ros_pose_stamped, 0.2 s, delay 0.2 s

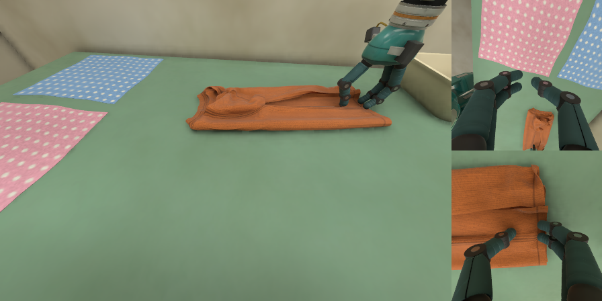R 536 -314 19, 1 0 -100, 3 -100 0, 34, tips 0 -26 145, 12 25 147, -12 25 146. L 404 356 202, 0 0 -100, 100 7 0, 14, tips 0 16 146, 12 -15 147, -12 -15 147. Base. Head 0 49. Camera 186 0 235, 66 0 -75, 0 -100 0
right_pose: {position: {x: 0.5360, y: -0.3137, z: 0.0194}, orientation: {x: 1.000, y: 0.014, z: 0.004, w: 0.000}}
right_gripper: {position: 0.0344}
right_thumb: {thumb_x: 0.0000, thumb_y: -0.0263, thumb_z: 0.1450}
right_index: {index_x: 0.0115, index_y: 0.0253, index_z: 0.1466}
right_middle: {middle_x: -0.0115, middle_y: 0.0251, middle_z: 0.1461}
left_pose: {position: {x: 0.4038, y: 0.3559, z: 0.2016}, orientation: {x: 0.682, y: 0.731, z: 0.001, w: 0.002}}
left_gripper: {position: 0.0139}
left_thumb: {thumb_x: 0.0000, thumb_y: 0.0159, thumb_z: 0.1455}
left_index: {index_x: 0.0115, index_y: -0.0148, index_z: 0.1470}
left_middle: {middle_x: -0.0115, middle_y: -0.0154, middle_z: 0.1466}
base: {forward: 0.0000, left: 0.0000, turn_left: 0.000}
head: {pan: 0.001, tilt: 0.851}

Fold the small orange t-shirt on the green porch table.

right_pose: {position: {x: 0.5359, y: -0.3136, z: 0.0137}, orientation: {x: 1.000, y: 0.014, z: 0.003, w: -0.001}}
right_gripper: {position: 0.0303}
right_thumb: {thumb_x: 0.0000, thumb_y: -0.0224, thumb_z: 0.1441}
right_index: {index_x: 0.0115, index_y: 0.0220, index_z: 0.1454}
right_middle: {middle_x: -0.0115, middle_y: 0.0237, middle_z: 0.1454}
left_pose: {position: {x: 0.4040, y: 0.3558, z: 0.2012}, orientation: {x: 0.682, y: 0.731, z: 0.000, w: 0.002}}
left_gripper: {position: 0.0134}
left_index: {index_x: 0.0115, index_y: -0.0147, index_z: 0.1470}
left_middle: {middle_x: -0.0115, middle_y: -0.0155, middle_z: 0.1467}
base: {forward: -0.0001, left: -0.0002, turn_left: 0.000}
